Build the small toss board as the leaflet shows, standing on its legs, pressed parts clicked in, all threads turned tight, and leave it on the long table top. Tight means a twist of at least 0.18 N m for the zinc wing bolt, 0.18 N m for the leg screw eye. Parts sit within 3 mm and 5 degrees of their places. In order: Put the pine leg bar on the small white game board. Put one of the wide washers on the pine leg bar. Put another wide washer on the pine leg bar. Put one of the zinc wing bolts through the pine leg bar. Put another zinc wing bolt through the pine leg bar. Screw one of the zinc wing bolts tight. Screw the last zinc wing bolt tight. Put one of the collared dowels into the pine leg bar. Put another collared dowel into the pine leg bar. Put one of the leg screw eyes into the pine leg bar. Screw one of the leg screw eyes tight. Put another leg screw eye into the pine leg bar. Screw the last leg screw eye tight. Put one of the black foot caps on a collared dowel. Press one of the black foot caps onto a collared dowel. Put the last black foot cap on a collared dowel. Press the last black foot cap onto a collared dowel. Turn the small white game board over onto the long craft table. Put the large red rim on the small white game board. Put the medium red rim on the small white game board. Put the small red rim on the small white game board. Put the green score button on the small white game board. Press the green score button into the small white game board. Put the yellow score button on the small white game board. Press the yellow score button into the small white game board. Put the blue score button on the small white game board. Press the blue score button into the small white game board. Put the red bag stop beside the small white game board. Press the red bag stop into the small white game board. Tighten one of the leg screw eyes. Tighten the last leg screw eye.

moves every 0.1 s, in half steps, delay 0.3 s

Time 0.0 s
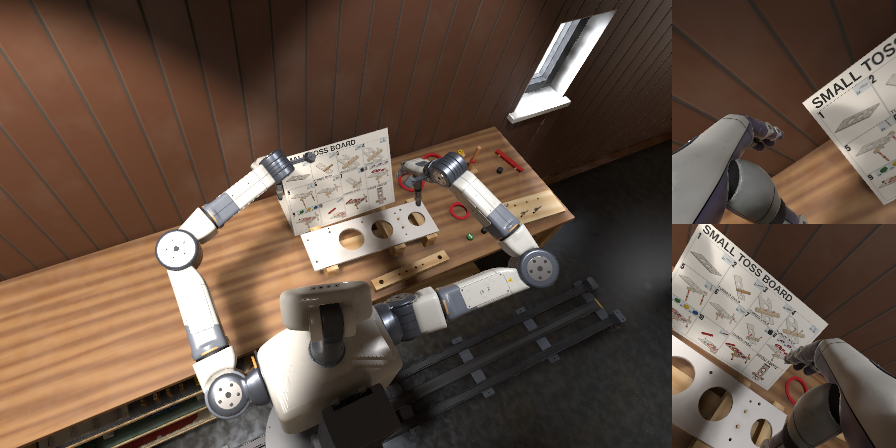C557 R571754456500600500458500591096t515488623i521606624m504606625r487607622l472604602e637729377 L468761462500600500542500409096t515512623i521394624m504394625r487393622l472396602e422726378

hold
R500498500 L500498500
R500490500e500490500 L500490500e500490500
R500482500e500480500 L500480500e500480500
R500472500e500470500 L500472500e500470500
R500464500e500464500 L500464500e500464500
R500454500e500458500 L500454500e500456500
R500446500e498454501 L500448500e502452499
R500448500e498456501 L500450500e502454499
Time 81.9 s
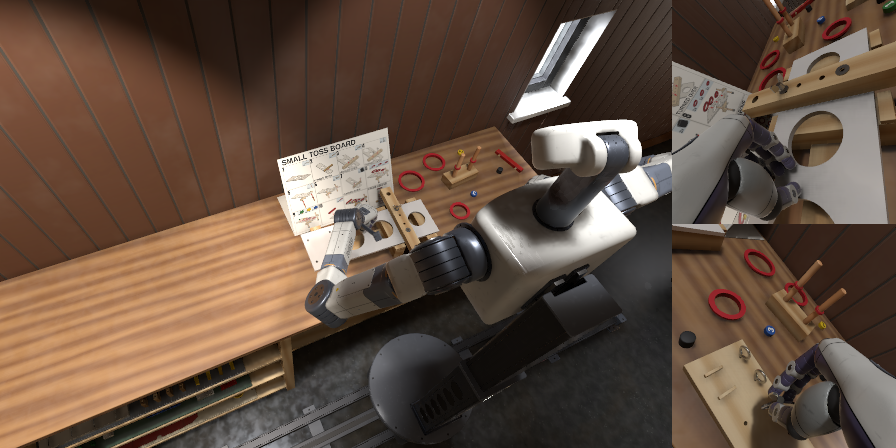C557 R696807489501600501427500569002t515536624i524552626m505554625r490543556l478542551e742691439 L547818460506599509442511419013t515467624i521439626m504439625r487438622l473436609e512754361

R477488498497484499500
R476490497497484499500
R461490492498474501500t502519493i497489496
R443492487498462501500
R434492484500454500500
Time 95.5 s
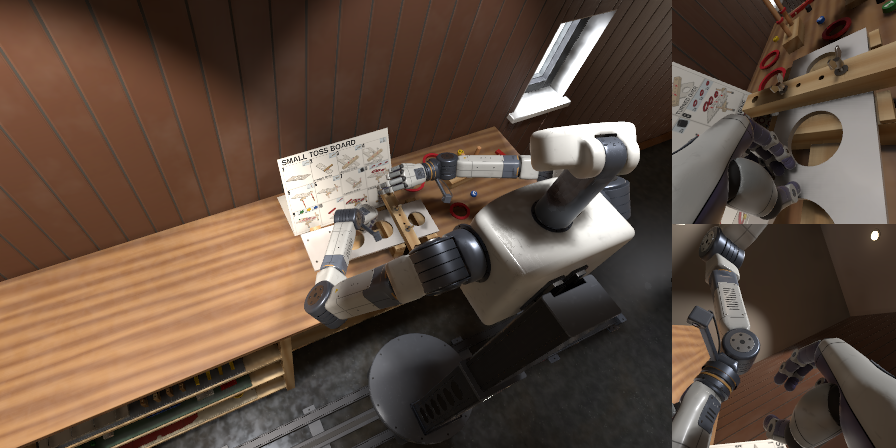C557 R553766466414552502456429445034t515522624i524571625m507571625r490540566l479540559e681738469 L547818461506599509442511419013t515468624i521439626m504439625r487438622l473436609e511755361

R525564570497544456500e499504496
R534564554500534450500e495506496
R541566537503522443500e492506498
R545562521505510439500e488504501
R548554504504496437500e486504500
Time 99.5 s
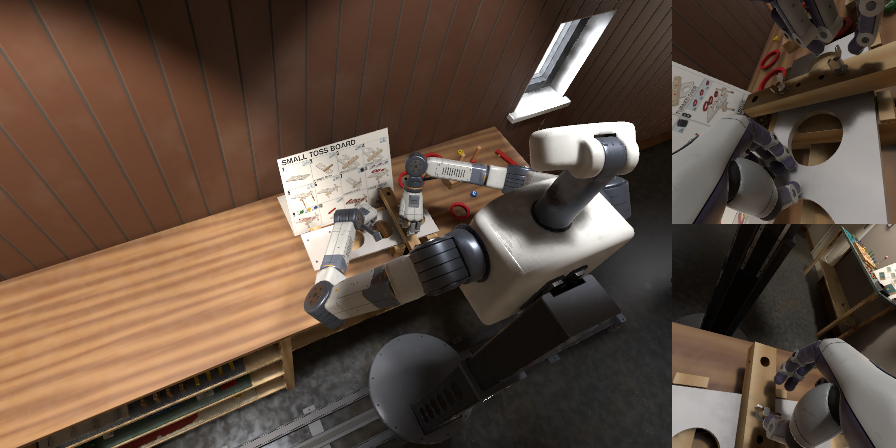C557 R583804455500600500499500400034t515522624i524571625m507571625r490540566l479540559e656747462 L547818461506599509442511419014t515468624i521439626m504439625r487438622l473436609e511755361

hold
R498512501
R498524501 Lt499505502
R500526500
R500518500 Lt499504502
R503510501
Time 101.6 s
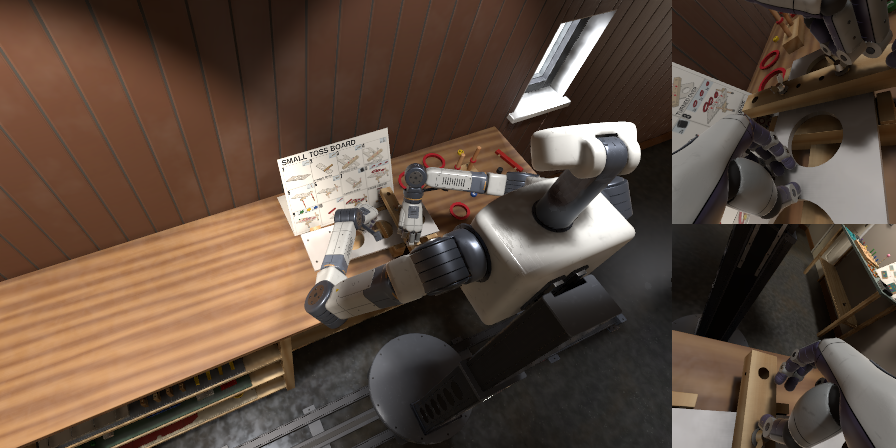C557 R583809448501600500498500400035t521521625i524571625m507571625r490540566l479540559e657751459 L547818461506599509442511419014t515468625i521439626m504439625r487438622l473436609e511755361

R487502523t485497500
R492502527t483493500 Lt501504500
R498502526t481489500
R504502524t481485501
R509504518t483481501
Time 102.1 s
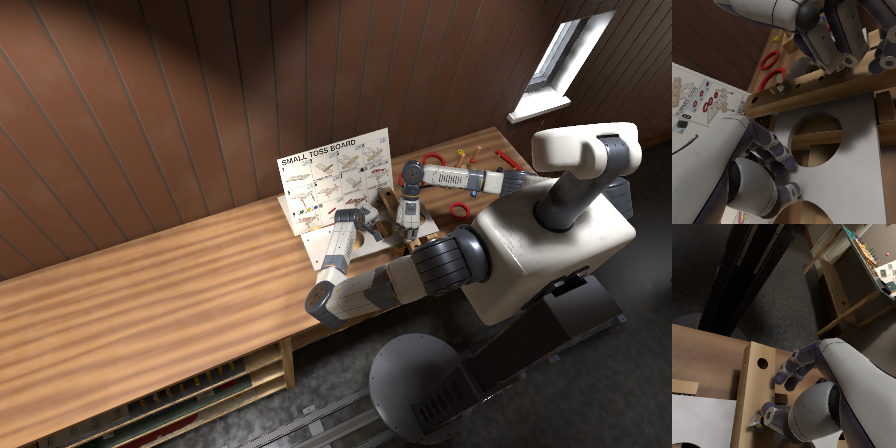C557 R581809451501600500498500400023t523533623i524571625m507571625r490540566l479540559e654749459 L547818461505599509442511419014t514468625i521439626m504439625r487438622l473436609e511755361

R513504513t486477502 Lt501505502
R514506507t491474502
R514506503t496473503
R512506497t499472503 Lt501506502
R508506494t503472503
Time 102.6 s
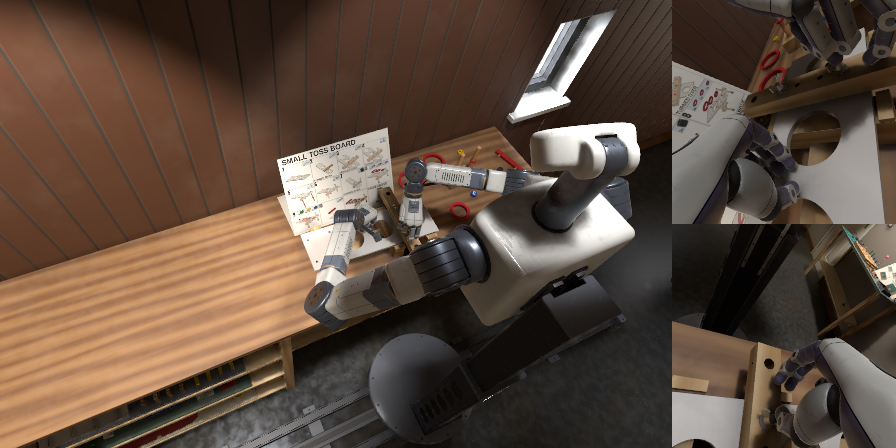C557 R584808453500600499499499400022t506534621i524571625m507571625r490540566l479540559e657749460 L547818460506599510442511419013t515467623i521439626m504439625r487438622l473436609e511755361

R503508493t506474502
R498508494t510477502 Lt501506502
R493510497t514480502
R490510499t515484501 Lt501506502
R486510504t515487501
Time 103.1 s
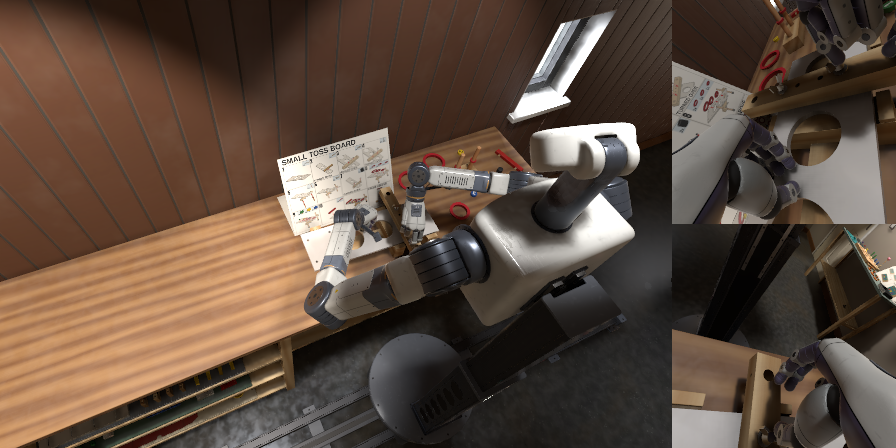C557 R585808449499600500500500400037t503520623i524571625m507571625r490540566l479540559e659750459 L547818460506599510442511419013t515467624i521439626m504439625r487438622l473436609e511755361

R485510510t514490501 Lt501507501
R486512519t511494501
R489512524t508495500
R492510527t505495500
R497510531t502494500
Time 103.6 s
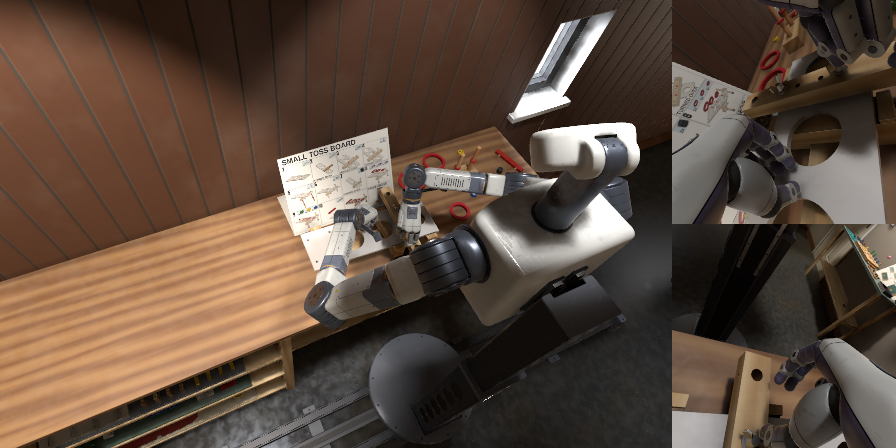C557 R581808447500600500500500400042t517514625i524571625m507571625r490540566l479540559e656751459 L547818460506599510442511419013t515467624i521439626m504439625r487438622l473436609e511755361

R502510532t499492501 Lt502507502
R508510533t497488501
R514510532t496485502
R519510528t495481502
R523508523t496477503
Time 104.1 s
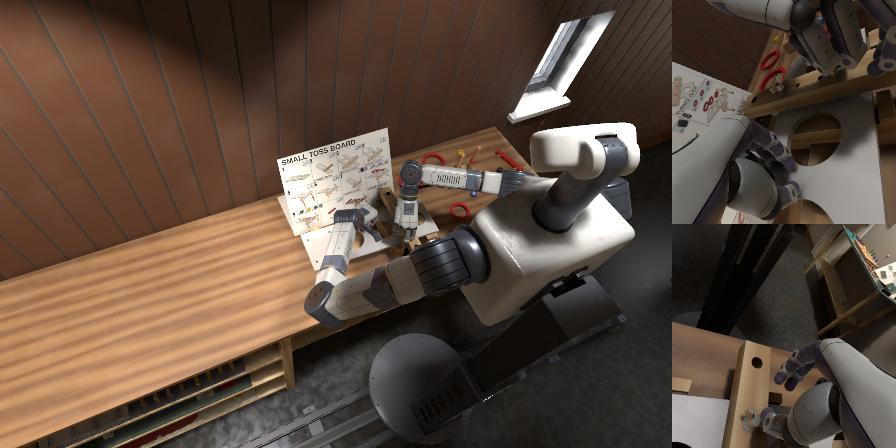C557 R580808451500600500499500400028t521528623i524571625m507571625r490540566l479540559e653749459 L547818460506599510442511420013t515467624i521439626m504439625r487438622l473436609e511755361

R525508517t498473503
R524510511t501471503
R522510505t505469502 Lt501508502
R519510500t509469502
R515510497t512470502
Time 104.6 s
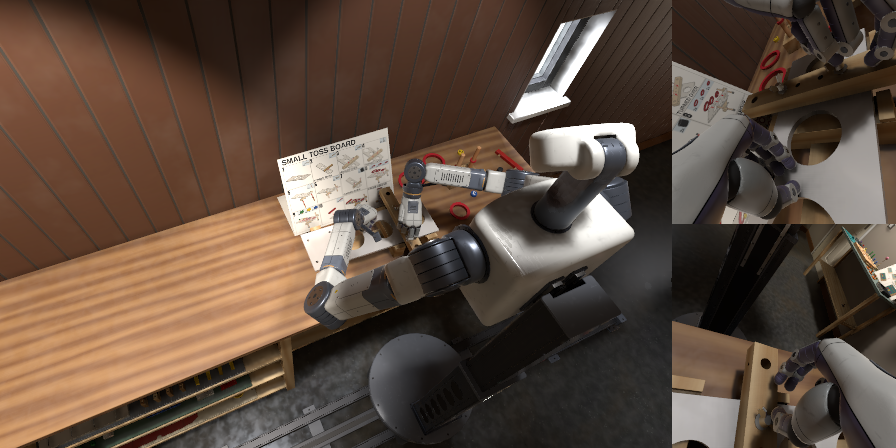C557 R583808452499600499500499400024t510532622i524571625m507571625r490540566l479540559e656749460 L547818460506599510442511420012t516467624i521439626m504439625r487438622l473436609e511755361

R511510498t515473501 Lt500509502
R505512497t518476501
R499512498t520479501
R494512502t521483500
R491512508t520488500
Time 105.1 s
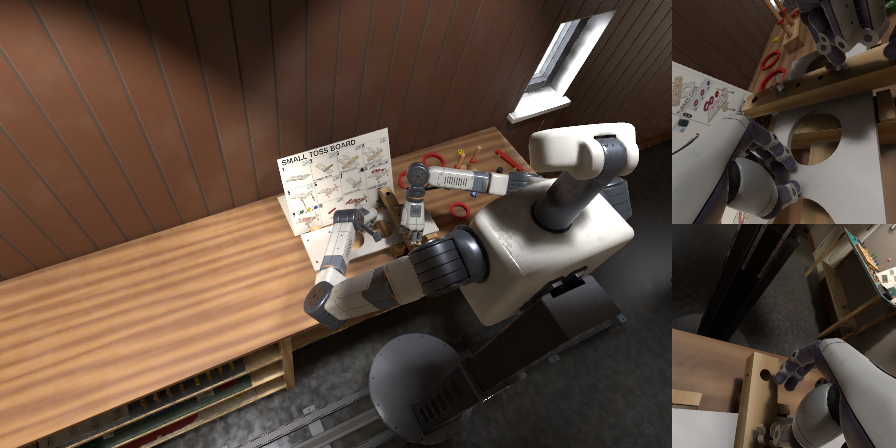C557 R584808448499600500500500400039t506517624i524571625m507571625r490540566l479540559e659751459 L547818460506599510442511420013t516467624i521439626m504439625r487438622l473436609e511755361

R490512514t518491500
R490512521t515494500
R493512526t511496500
R497514531t507496500
R502512532t505494500
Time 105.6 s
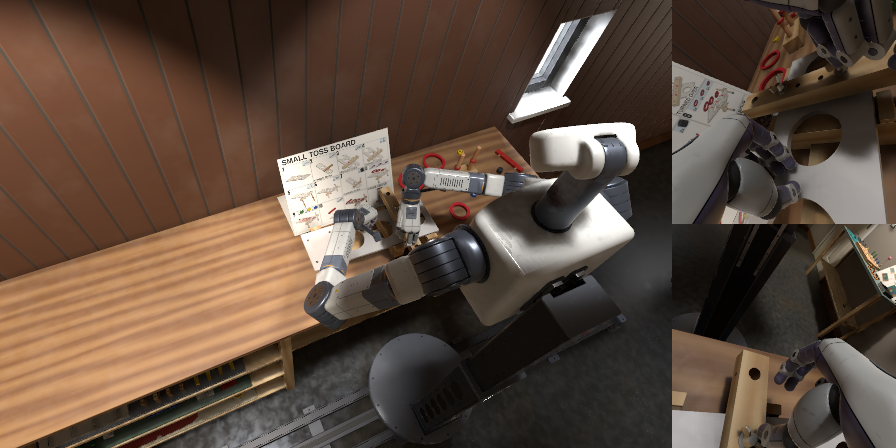C557 R580808447499600500500500400043t519513625i524571625m507571625r490540566l479540559e656751458 L547818461506599510442511420013t515467624i521439626m504439625r487438622l473436609e511755361

R508512533t503491500
R514512532t502488501
R520512530t500485502 Lt500509502
R525510527t498481502
R527510523t499478502e521494510
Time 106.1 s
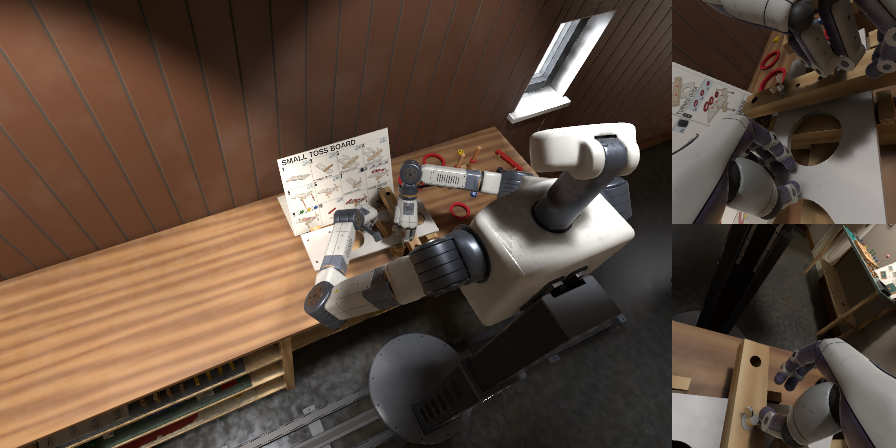C557 R579808451500600500499500400028t523528623i524571625m507571625r490540566l479540559e653750459 L547818461506599510442511420013t515467624i521439626m504439625r487438622l473436609e511755361

R528510517t501475503
R527510508t504472503
R526510502t508471503
R521512498t511471502
R517512496t515473502 Lt500510502
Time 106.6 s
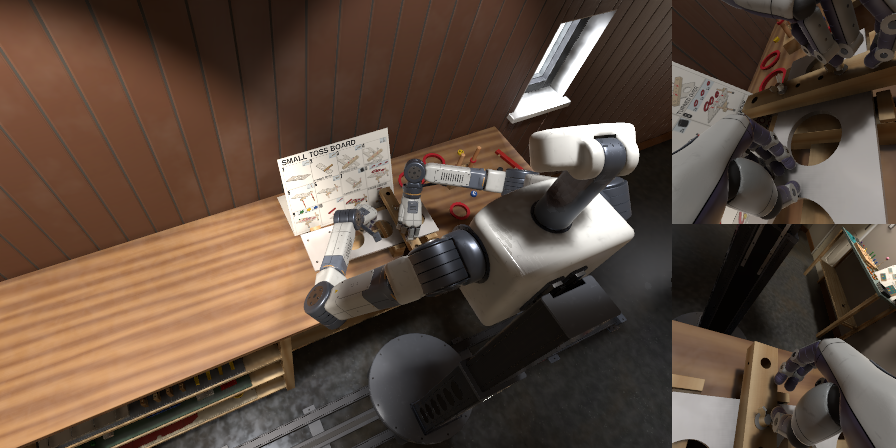C557 R583808452499600499500499400024t510532622i524571625m507571625r490540566l479540559e656749460 L547818461506599510442511419013t515467624i521439626m504439625r487438622l473436609e511755361

R511512498t518476502 Lt500510503
R505512497t520480501
R497512499t522483501
R494514502t522487500
R492514510t520491500
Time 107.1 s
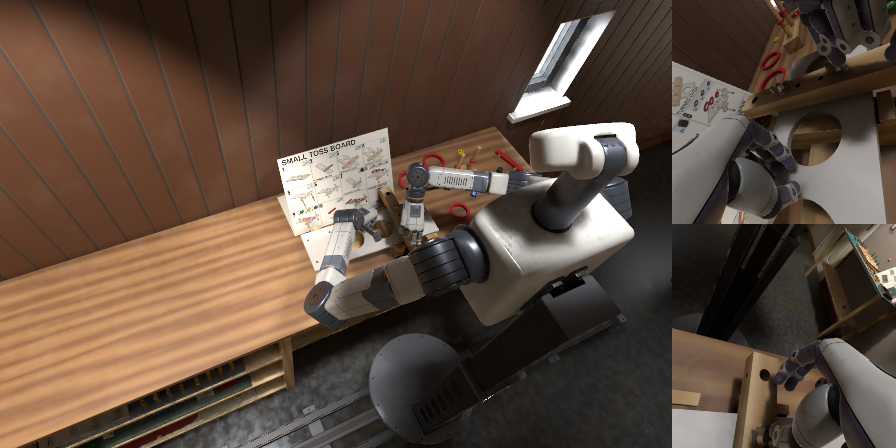C557 R584808448499600500500500400039t507517624i524571625m507571625r490540566l479540559e659750460 L547818461506599510442511420013t515467625i521439626m504439625r487438622l473436609e511755361

R491514516t517494500
R493512522t514497500 Lt500510501
R495512525t510497500
R498512530t507497500
R504512531
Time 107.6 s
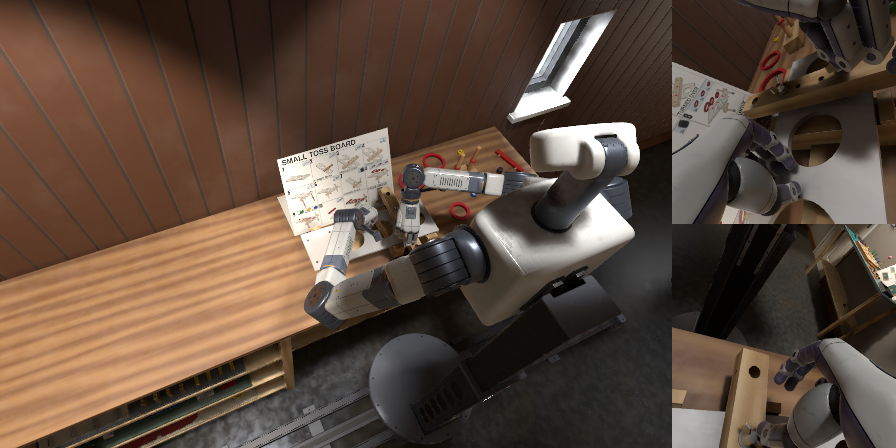C557 R580808447499600501500501400042t521514625i524571625m507571625r490540566l479540559e655750459 L547818461506599510442511420013t515467625i521439626m504439625r487438622l473436609e511755361

R505512526t503492501
Rt501488502
Rt499486502
Rt498484502
Rt496483502 Lt500510501
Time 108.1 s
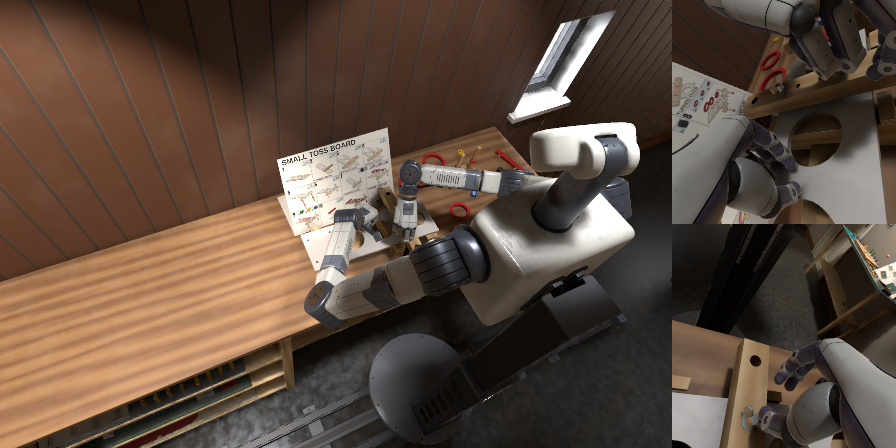C557 R579808451500600500499500400029t525527623i524571625m507571625r490540566l479540559e653749460 L547818461506599510442511420013t515468624i521439626m504439625r487438622l473436609e511755361

R505512516t494482502
R508512523t492481502
R513512527t492480502
R518512527t492477502
R521512524t493474502
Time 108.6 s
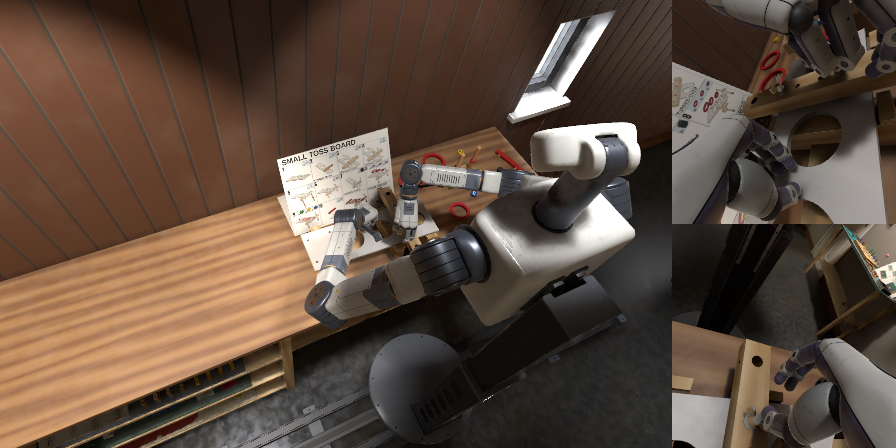C557 R580808451500600500499500400027t521529623i524571625m507571625r490540566l479540559e653749460 L547818461506599510442511420014t515468624i521439626m504439625r487438622l473436609e511755361

R522512519t495471503
R522512512t498469503
R521512506t502467503 Lt500509503
R518512502t506467502
R513512498t510468501 Lt501509503
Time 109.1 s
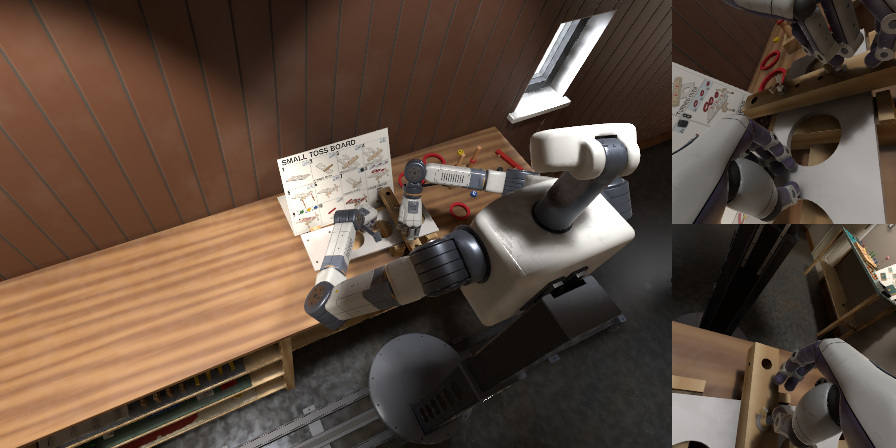C557 R583808452499600499500499400024t509532622i524571625m507571625r490540566l479540559e656749460 L547818460506599510442511420013t515467623i521439626m504439625r487438622l473436609e511755361

R508514497t514470500
R502514496t517474500
R497514499t518478500
R492514503t518483500
R489514509t518488500 Lt500510501
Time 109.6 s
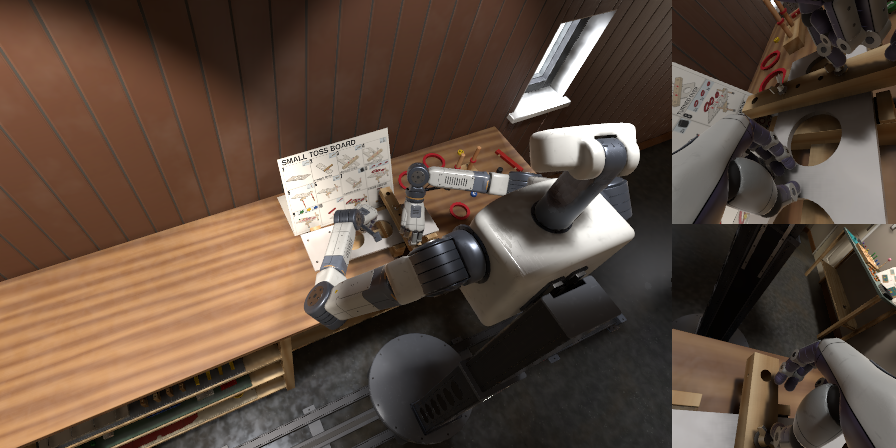C557 R584808448499600500500500400039t505517623i524571625m507571625r490540566l479540559e659750459 L547818461506599510442511420013t515467625i521439626m504439625r487438622l473436609e511755361

R488514515t516493500
R490514521t512496500
R492514527t509497500
R497512531t505497501
R500512533t502496501
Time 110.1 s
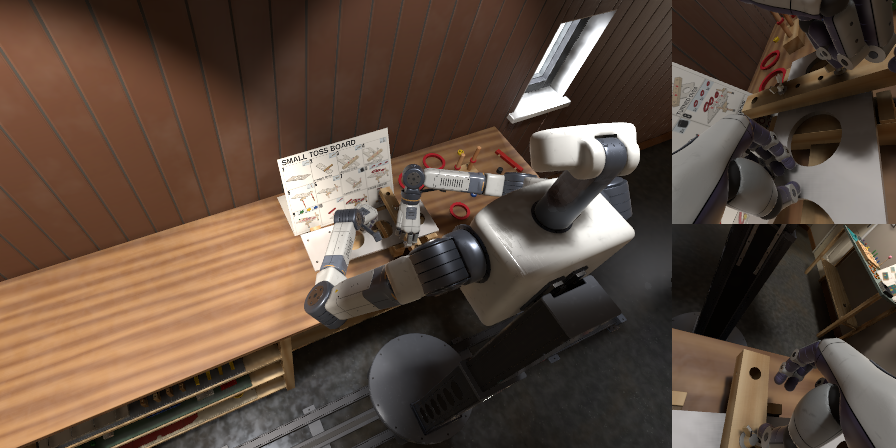C557 R580808447499600501500501400043t519513624i524571625m507571625r490540566l479540559e655751459 L547818461506599510442511420013t515468624i521439626m504439625r487438622l473436609e511755361

R507512532t500493502
R512512533t498489502 Lt501509502
R517512529t496485503
R522512526t496481503
R525512520t497477503
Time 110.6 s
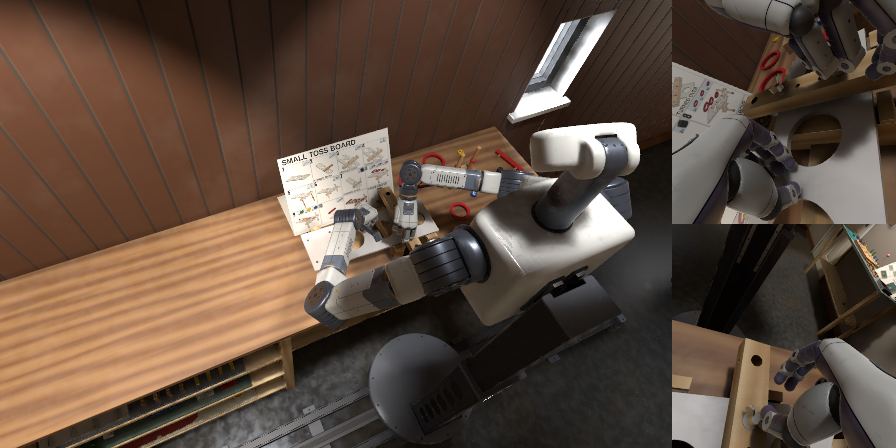C557 R579809452500600500499500400027t523529623i524571625m507571625r490540566l479540559e653749459 L547818461506599510442511420014t515468624i521439626m504439625r487438622l473436609e511755361

R527512516t499474504
R525512512t503471504
Rt506470503
Rt510469503
Rt512468502 Lt500510503
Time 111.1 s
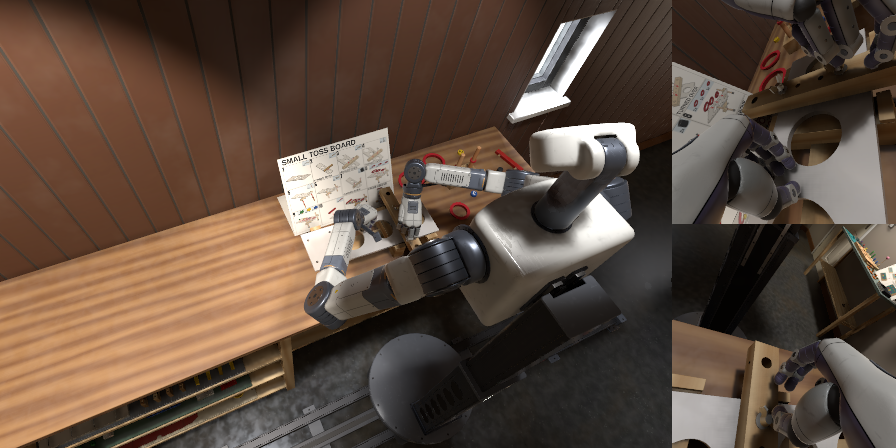C557 R583809453499600500500500400023t510533622i524571625m507571625r490540566l479540559e656749460 L547818461506599510442511420013t515467624i521439626m504439625r487438622l473436609e511755361

Rt514467502
R510512519t516466502
R512508521t516465502
R513502523t517465501
R513494523t517465500
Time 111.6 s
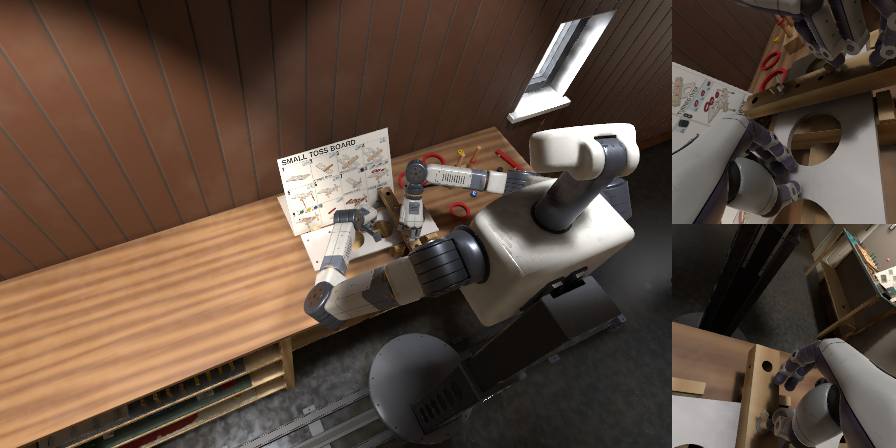C557 R583809452499600499500499400026t509530622i524571625m507571625r490540566l479540559e657750460 L547818460506599510442512420012t515466625i521439626m504439625r487438622l473436609e511755361

R507488514t507484499 Lt500511501
R498480504t494516501 Lt500510501
R496484501t490524501
Rt492521500 Lt500507501
hold
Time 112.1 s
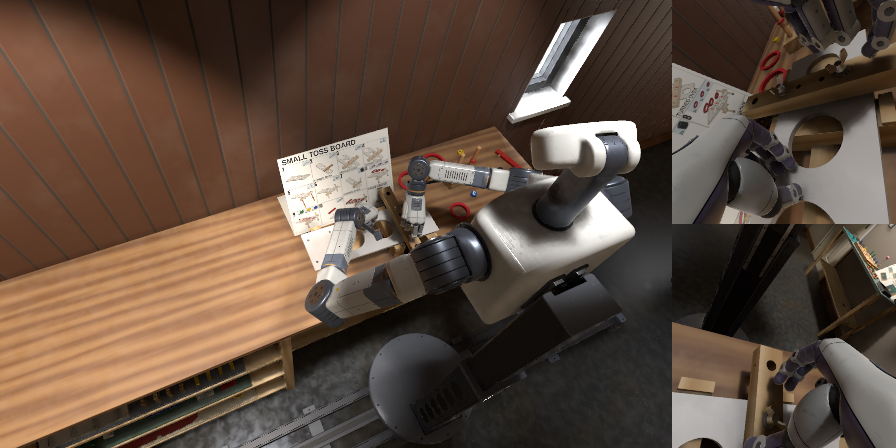C557 R586806455500600500499500400058t525498624i524571625m507571625r490540566l479540559e659749461 L547818461506599509442511419016t516470625i521439626m504439625r487438622l473436609e511755361

hold
Lt499508501
hold
Lt499507502
hold
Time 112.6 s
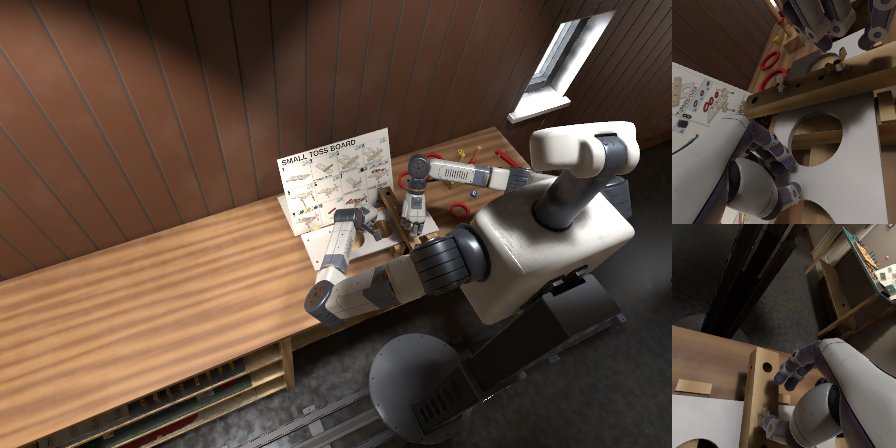C557 R585805454500600500499500400034t516522624i524571625m507571625r490540566l479540559e659748461 L547818461506599509442511419015t516469624i521439626m504439625r487438622l473436609e511755361

R498500501 Lt498507502
hold
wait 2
R488502486
R480504470
R481510472 Lt498506501
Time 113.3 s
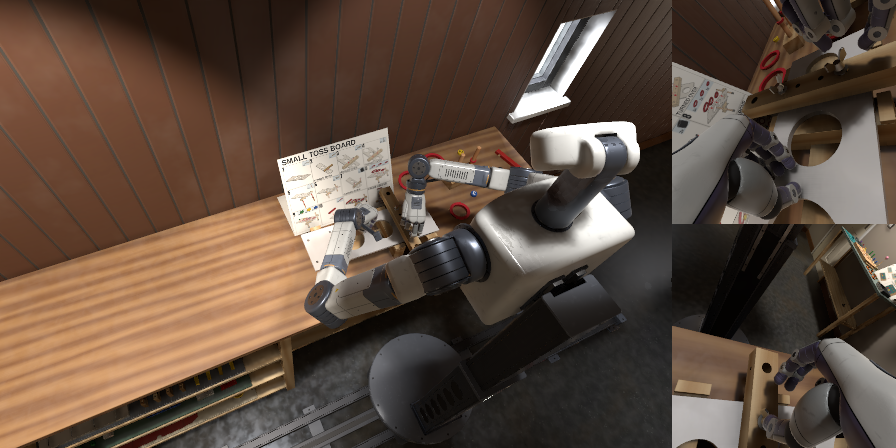C557 R585804454500600500499500400034t516522624i524571625m507571625r490540566l479540559e659748461 L547818461506599509442511419014t515468624i521439626m504439625r487438622l473436609e511755361

R489518483
R496524493
R497524499
R496514505
R494506506
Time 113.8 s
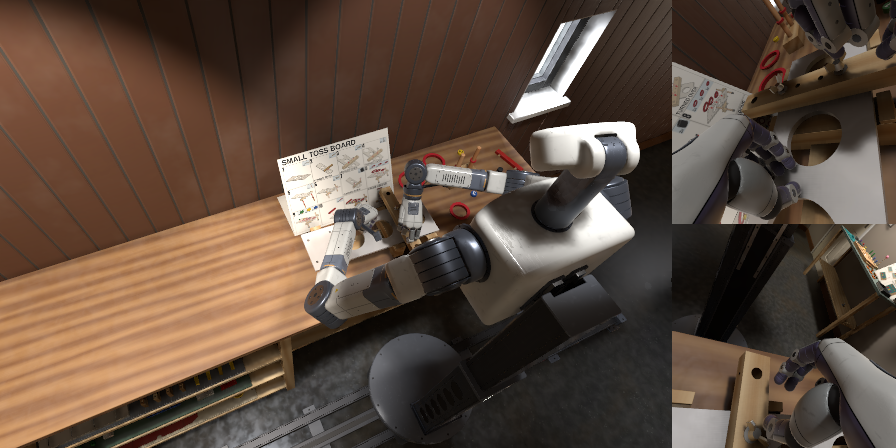C557 R582806449500600500499500400034t516522624i524571625m507571625r490540566l479540559e657750459 L547818461506599509442511419013t515468624i521439626m504439625r487438622l473436609e511755361

R489502509
R487502513
R489500519
R494502523
R499502524t498497500 Lt498506502
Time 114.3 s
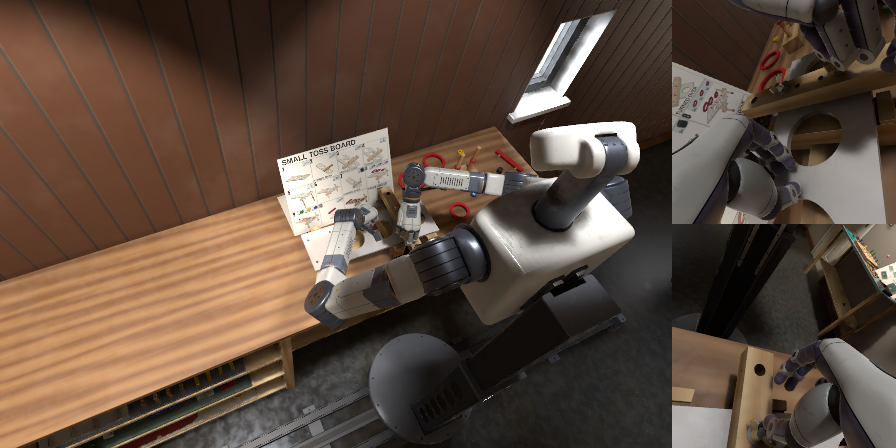C557 R581809449500600500499500400033t516523624i524571625m507571625r490540566l479540559e655750459 L547818461506599509442511419014t515468624i521439626m504439625r487438622l473436609e511755361

R504502524t497494501
R510504522t497491501 Lt499506502
R515504519t498489502
R519504514t499487502
R522506507t501486502
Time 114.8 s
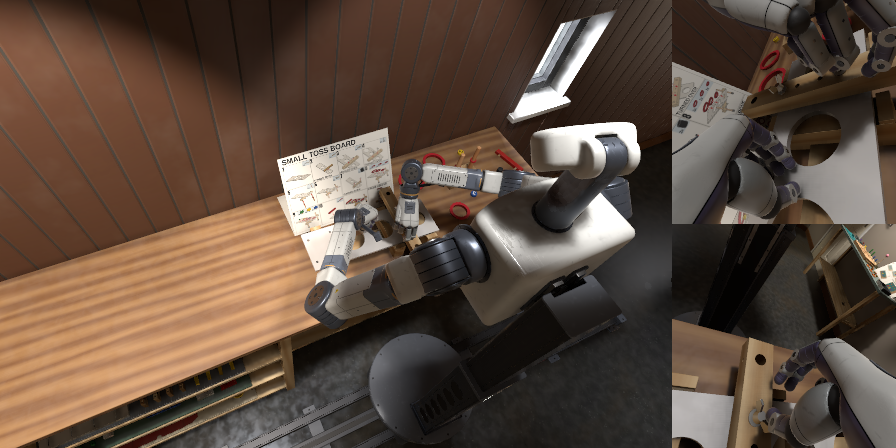C557 R581809453500600500499500400027t516529623i524571625m507571625r490540566l479540559e653749460 L547818461506599509442511419013t515467624i521439626m504439625r487438622l473436609e511755361

R521506503t503485502
R519506497t506485502 Lt499508501
R517506493t509486502
R514508488t512487502e513502501
R508508487t514491502
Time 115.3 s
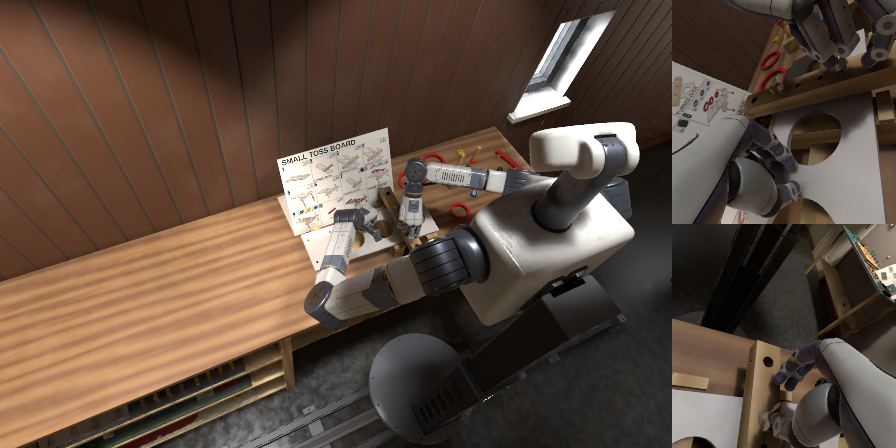C557 R584809453499600500500500400030t508526623i524571625m507571625r490540566l479540559e657749460 L547818460506599509442511419012t515466625i521439626m504439625r487438622l473436609e511755361

R502508489t516494501 Lt498508502
R496508491t517499501
R493508493t517503500
R489508498t516507500
R489508502t514510500
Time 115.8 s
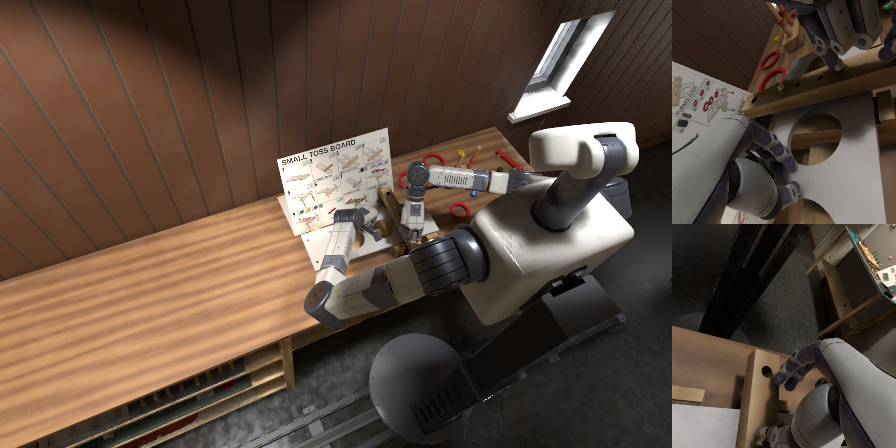C557 R584808450499600501500501400043t508513625i524571625m507571625r490540566l479540559e659750460 L547818461506599509442511419013t515467624i521439626m504439625r487438622l473436609e511755361

R490508507t511513499
R491508511t507514499
R494508516t504514498 Lt498507501
R498508518t502513498
R503508519t500511499
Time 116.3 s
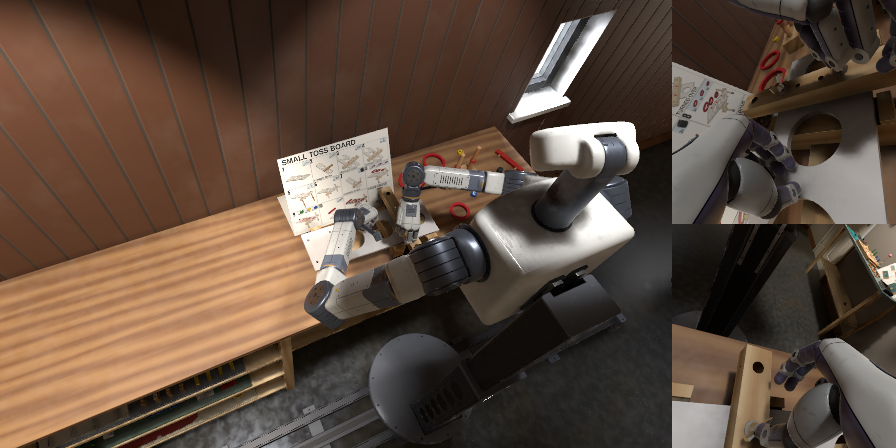C557 R581808450500600501499501400043t521513625i524571625m507571625r490540566l479540559e655750460 L547818461506599509442511419014t515468624i521439626m504439625r487438622l473436609e511755361

R509508518t498508499
R514508514t496505500
R517508511t496502500
R521506506t497499501
R522506500t499496501
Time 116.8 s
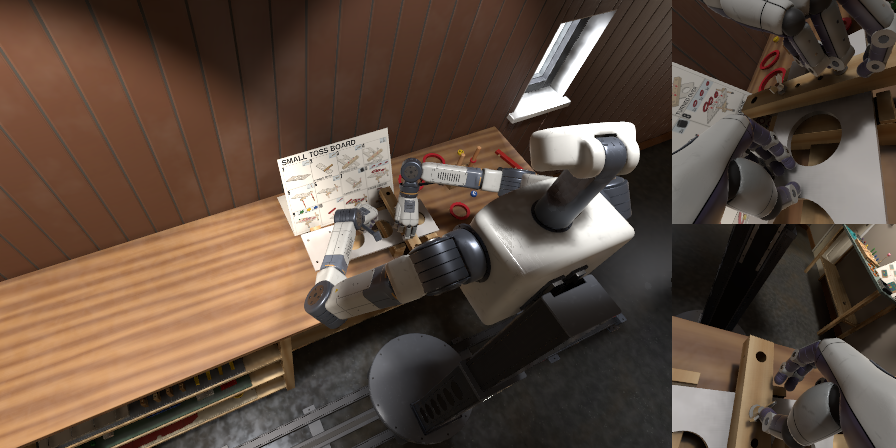C557 R580809454500600500499500400029t522527624i524571625m507571625r490540566l479540559e653748460 L547818461506599509442511419014t515468624i521439626m504439625r487438622l473436609e511755361

R521508496t501494501
R519508490t505493501 Lt498507502
R514508486t508493502
R511508483t510495502 Lt497507502
R506510484t512498501
